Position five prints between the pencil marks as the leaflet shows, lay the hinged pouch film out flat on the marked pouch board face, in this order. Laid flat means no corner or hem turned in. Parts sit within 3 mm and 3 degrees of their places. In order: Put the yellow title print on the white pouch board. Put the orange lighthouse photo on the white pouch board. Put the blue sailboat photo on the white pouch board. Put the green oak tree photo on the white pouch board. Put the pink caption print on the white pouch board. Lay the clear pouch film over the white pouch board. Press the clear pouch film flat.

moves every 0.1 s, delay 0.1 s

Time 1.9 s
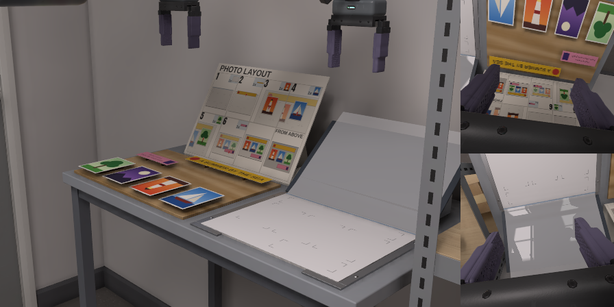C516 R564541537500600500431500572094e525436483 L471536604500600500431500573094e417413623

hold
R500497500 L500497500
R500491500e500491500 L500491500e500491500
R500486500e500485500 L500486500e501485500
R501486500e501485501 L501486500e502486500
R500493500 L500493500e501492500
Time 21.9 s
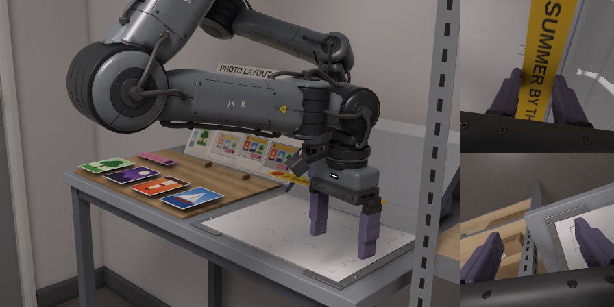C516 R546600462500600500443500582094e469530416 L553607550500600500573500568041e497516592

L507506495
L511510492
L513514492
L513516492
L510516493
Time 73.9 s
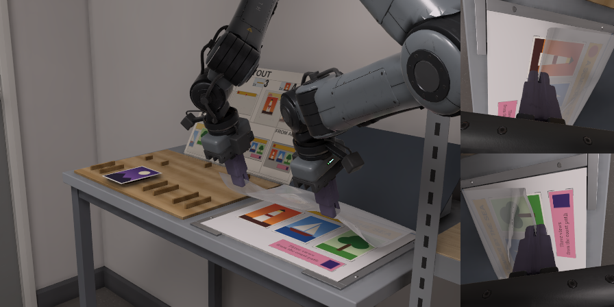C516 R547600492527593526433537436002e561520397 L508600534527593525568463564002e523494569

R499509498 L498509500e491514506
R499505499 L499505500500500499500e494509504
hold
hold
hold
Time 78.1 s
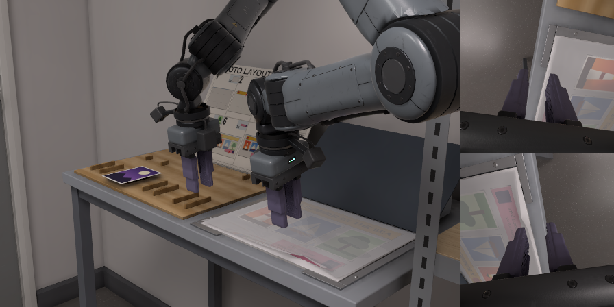C516 R526597480513598513429518432026e551521391 L487597521508599508572489568026e516503577

hold
hold
L499501500
R500501499
hold
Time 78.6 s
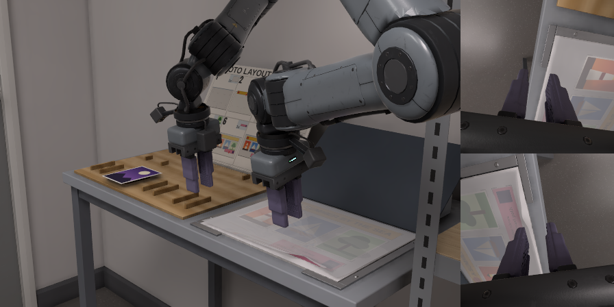C516 R527597480514598513429519432026e552521392 L487597522508599508572489568026e516503577

R500500500
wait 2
R501500507501500501474
R505503507499500502500
R508508505497500502500
R512511505496500503500
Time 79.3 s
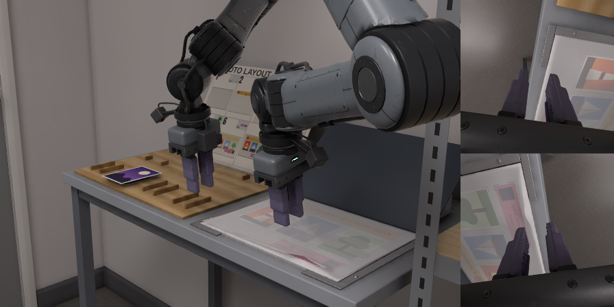C516 R528598482512598513429518432026e541524389 L487597522508599508572488568026e516503577

R516511509497500503500
R515517511496501503500
R520523515495501504500
R519526516495500505500 L501500500
R511526512496500504500
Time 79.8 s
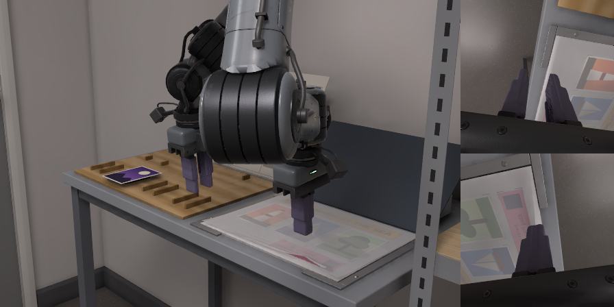C516 R536607487505600505427507432000e505536400 L487597522508599508572488568026e516503577

R507523506497500502500
R503519501
R498514498500500501500
R496510496
R494508495
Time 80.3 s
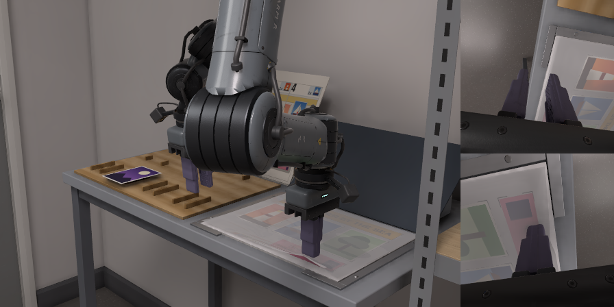C516 R538618490501600500427501431000e503541410 L487597522508599508572488568026e516503576

R494505495
R495504495
R497504497
hold
hold
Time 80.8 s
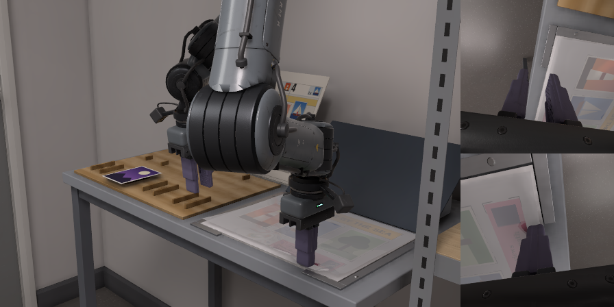C516 R536621488500600501427501431000e504540407 L487597522508599508572488568026e516503577

R499501499
R499498499
R498491498500500499526
R497481497
R494473494502500498500
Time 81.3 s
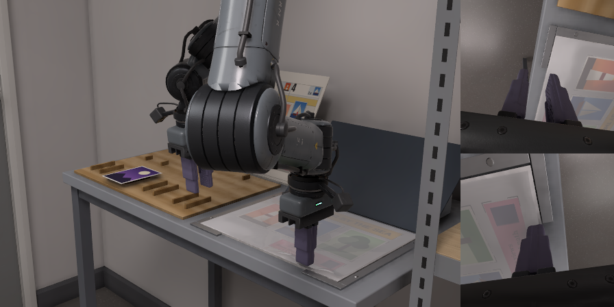C516 R535620487501600501427501431000e504540406 L487597522508599508572489568026e516503577

R489466490504500495500
R487468488505500494500
R489476489505500495500
R489481493504500496500
R489484493504500497500
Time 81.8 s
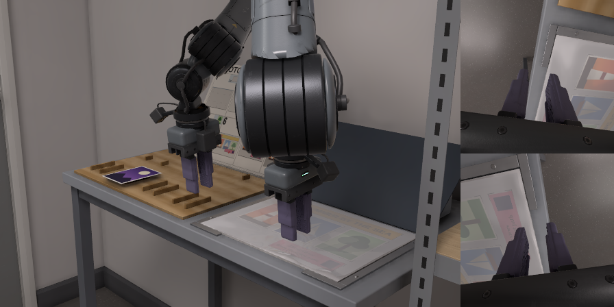C516 R530604482509599508428512432026e520530390 L487597521508599508572489568026e516503577

R492488492503500497500
R493491494502500498500
R495495495
hold
R496500498
